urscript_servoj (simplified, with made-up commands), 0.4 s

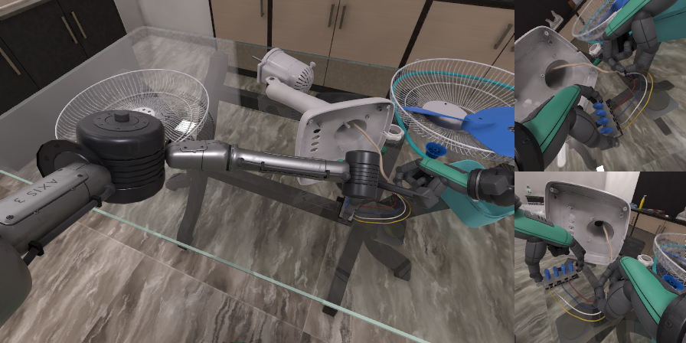R joints 27 45 -25 81 97 -53 -26, 530 -218 37, -11 53 -84, 88 45 16, 0, tips 17 36 107, 19 52 108, 7 45 62, -10 43 56, -22 42 50. L joints 75 7 -97 83 33 -67 77, 498 -116 31, -1 1 -100, -97 23 1, 80, tips 15 0 124, 23 -94 125, 6 -95 125, -10 -40 66, -21 -39 60. Torso joints 255. Camera 128 16 543, 62 14 -77, 20 -98 -2
right: servoj([0.4655, 0.7821, -0.4412, 1.4150, 1.6849, -0.9201, -0.4607])
right: rq_move(255)
right: set_thumb([0.017, 0.036, 0.107])
right: set_index([0.019, 0.052, 0.108])
right: set_middle([0.007, 0.045, 0.062])
right: set_ring([-0.010, 0.043, 0.056])
right: set_little([-0.022, 0.042, 0.050])
left: servoj([1.3083, 0.1273, -1.6927, 1.4517, 0.5766, -1.1692, 1.3513])
left: rq_move(42)
left: set_thumb([0.015, 0.000, 0.124])
left: set_index([0.023, -0.094, 0.125])
left: set_middle([0.006, -0.095, 0.125])
left: set_ring([-0.010, -0.040, 0.066])
left: set_little([-0.021, -0.039, 0.060])
set_torso([0.255])

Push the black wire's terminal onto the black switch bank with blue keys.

right: set_thumb([0.019, 0.045, 0.102])
right: set_index([0.020, 0.045, 0.103])
right: set_little([-0.021, 0.042, 0.051])
left: servoj([1.3076, 0.1278, -1.6930, 1.4520, 0.5757, -1.1687, 1.3517])
left: rq_move(72)
left: set_thumb([0.015, -0.005, 0.124])
left: set_index([0.023, -0.087, 0.125])
left: set_middle([0.006, -0.090, 0.125])
